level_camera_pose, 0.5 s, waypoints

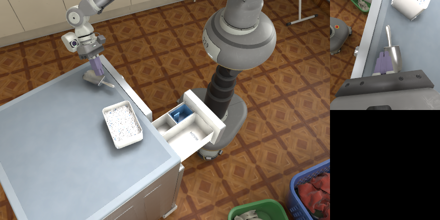R -245 859 702, 26 83 -49, -45 -35 -82, 1. Camera 1021, 2 85 52, 100 -2 0
R439715425526583451455465418001

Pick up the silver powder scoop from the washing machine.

R441718429532583454463466413000
